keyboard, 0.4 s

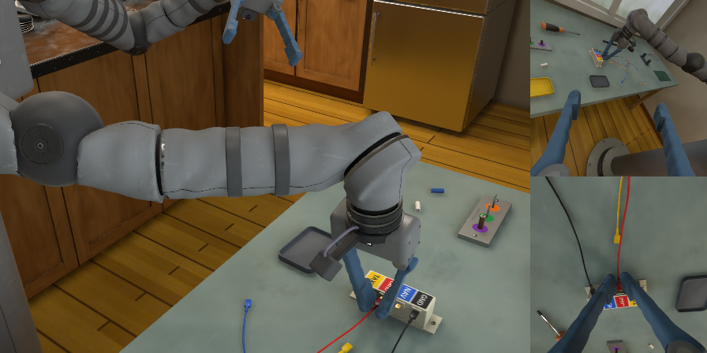R 151 531 547, 14 98 13, -81 4 58, 8. L -3 313 977, 11 45 -89, -86 -40 -30, 124. Camera 571, 0 52 86, 100 0 0

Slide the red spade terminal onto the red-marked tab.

R> d1 w1 x1
